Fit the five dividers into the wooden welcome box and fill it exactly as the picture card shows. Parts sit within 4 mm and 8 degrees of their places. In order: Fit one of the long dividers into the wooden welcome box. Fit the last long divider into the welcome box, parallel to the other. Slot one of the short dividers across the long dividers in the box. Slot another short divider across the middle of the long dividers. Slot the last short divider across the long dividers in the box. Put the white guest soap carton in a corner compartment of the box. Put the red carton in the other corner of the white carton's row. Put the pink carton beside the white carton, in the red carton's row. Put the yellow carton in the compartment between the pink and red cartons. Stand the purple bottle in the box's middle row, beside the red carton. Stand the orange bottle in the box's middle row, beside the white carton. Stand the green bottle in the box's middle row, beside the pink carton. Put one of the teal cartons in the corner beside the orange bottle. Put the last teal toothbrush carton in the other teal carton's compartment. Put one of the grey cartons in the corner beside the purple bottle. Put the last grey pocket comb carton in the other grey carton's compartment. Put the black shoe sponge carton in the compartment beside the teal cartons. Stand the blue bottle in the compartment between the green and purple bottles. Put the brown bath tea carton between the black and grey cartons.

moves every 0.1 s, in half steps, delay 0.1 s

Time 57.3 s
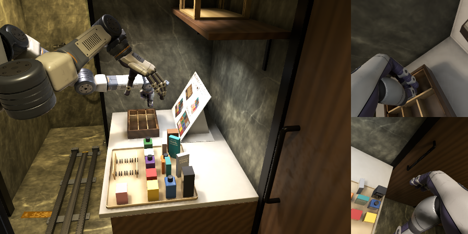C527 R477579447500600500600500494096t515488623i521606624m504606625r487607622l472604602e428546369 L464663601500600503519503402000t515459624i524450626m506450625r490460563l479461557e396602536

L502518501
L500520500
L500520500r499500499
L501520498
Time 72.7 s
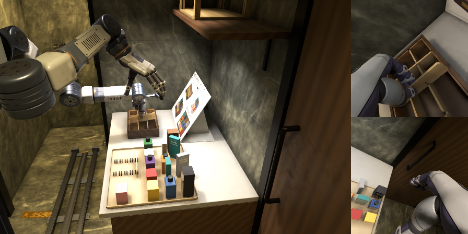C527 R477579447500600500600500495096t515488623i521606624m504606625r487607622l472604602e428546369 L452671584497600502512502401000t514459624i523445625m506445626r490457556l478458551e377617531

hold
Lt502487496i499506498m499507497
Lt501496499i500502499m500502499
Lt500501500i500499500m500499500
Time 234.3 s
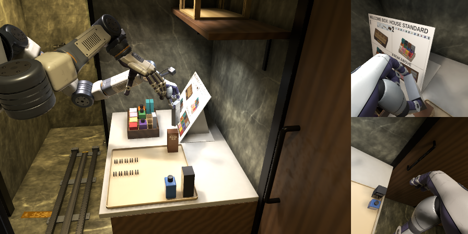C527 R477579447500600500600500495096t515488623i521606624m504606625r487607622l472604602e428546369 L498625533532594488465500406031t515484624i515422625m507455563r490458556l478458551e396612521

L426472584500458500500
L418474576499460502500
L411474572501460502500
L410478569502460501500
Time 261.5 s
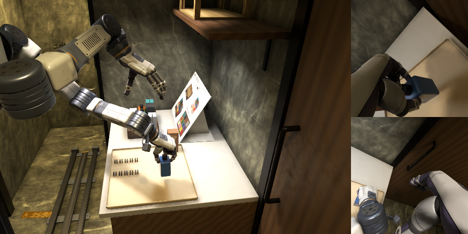C527 R477579447500600500600500495096t515488623i521606624m504606625r487607622l472604602e428546369 L490658469493598519402497480022t515480624i515429625m507456565r490459558l479460553e401613508

L460464612m500499498r500499498l500499499
L462464612
L461466610
L463466610r499499499l500499499
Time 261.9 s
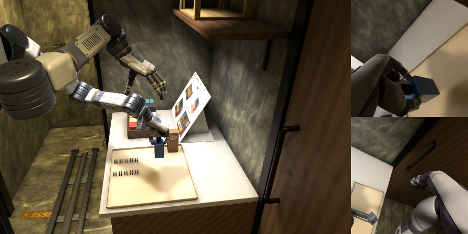C527 R477579447500600500600500495096t515488623i521606624m504606625r487607622l472604602e428546369 L483651491493598519402497480023t515480624i516429625m507455563r490458556l478459551e392612526

L463464610e450468588
L463464610e451460586
L462466608
L461466610
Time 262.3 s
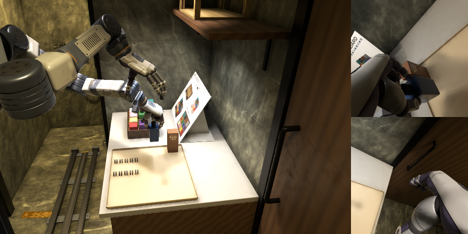C527 R477579447500600500600500495096t515488623i521606624m504606625r487607622l472604602e428546369 L475644513493598519402497480023t515480624i516429625m507455563r490458556l478458551e381605543

L461466610
L462464612
L462464612
L461466610
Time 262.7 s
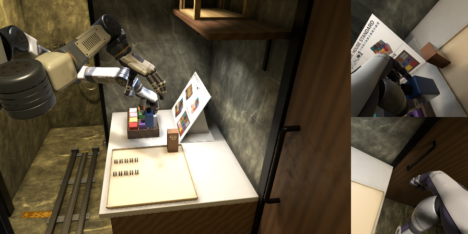C527 R477579447500600500600500495096t515488623i521606624m504606625r487607622l472604602e428546369 L467637535493598519402497480023t515480624i516429625m507455563r490458556l478458551e370594557

L461466610
L461466610e444402556
L460468612e448392548
L464486604
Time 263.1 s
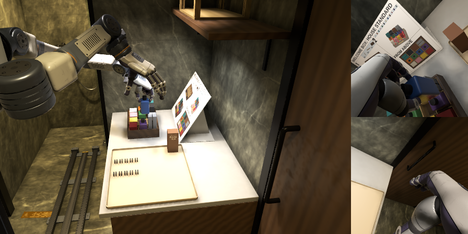C527 R477579447500600500600500495096t515488623i521606624m504606625r487607622l472604602e428546369 L459631558493598519402497480023t515480624i516429625m507455563r490458556l478458551e358575568

L470516591
L478552567
L488578536
L495586511
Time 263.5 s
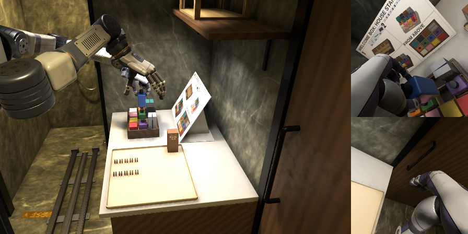C527 R476579447500600500600500494096t515488623i521606624m504606625r487607622l472604602e428546369 L454636574493598519402497480023t515480624i516429625m507455563r490458556l478458551e353571570

L500574500
L501548498
L501522498
Lt503478495r500499500
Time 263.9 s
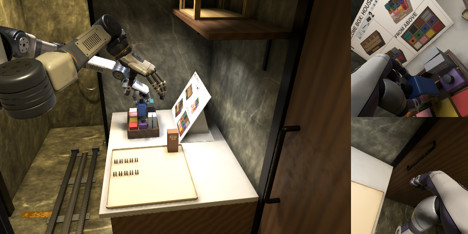C527 R477579447500600500600500494096t515488623i521606624m504606625r487607622l472604602e428546369 L454649574492598519402496480023t515480624i516429625m507455563r490458556l478458551e354580567

hold
hold
L499512502504500499500
L499526504506500500500
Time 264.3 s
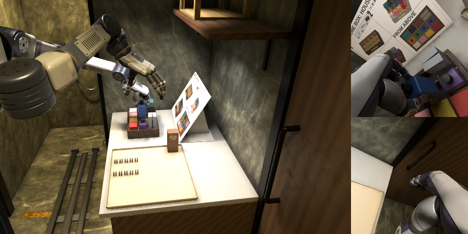C527 R477579447500600500600500494096t515488623i521606624m504606625r487607622l472604602e428546369 L454649574493598520402497480023t516480624i516429625m507455563r490457556l478458551e354580567

L497540503504498499500
L498542499
L498530499
hold
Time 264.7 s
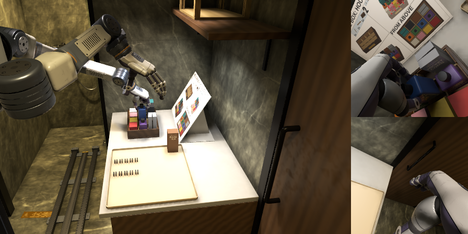C527 R477579447500600500600500494096t515488623i521606624m504606625r487607622l472604602e428546369 L453657575493597522402498479023t516480624i516429625m507455563r490457556l478458551e354586564

L500500500
hold
hold
L500504500500502500500
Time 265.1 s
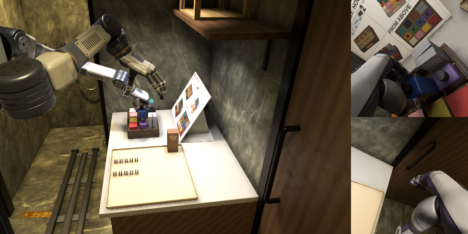C527 R477579447500600500600500495096t515488623i521606624m504606625r487607622l472604602e428546369 L453658575493597522402498479023t516480624i516429625m507455563r490457556l478458551e354586564

L500510500499504502500
L501516498499504502500
L501520498
L501528498
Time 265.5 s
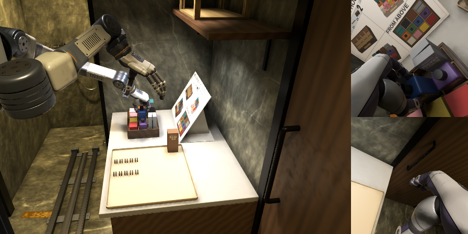C527 R477579447500600500600500494096t515488623i521606624m504606625r487607622l472604602e428546369 L453660575493597522402497481023t516480624i516429625m507455563r490457556l478458551e354587563

L500532500
L500534500
L499530502
L500526500
